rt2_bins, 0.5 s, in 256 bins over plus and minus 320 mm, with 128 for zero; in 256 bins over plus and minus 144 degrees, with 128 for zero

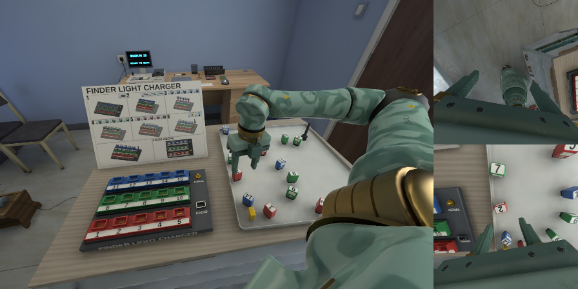R 351 -371 92, 1 2 -100, -42 -91 -2, 56. L 379 377 232, 0 0 -100, 34 -94 0, 110. Base. Head -44 39. Camera 150 -60 470, 56 -54 -62, -69 -72 0

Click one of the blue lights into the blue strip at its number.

0 113 79 124 128 128 131 126 128 128 128 128 128 128 0 128 128 128 128 128
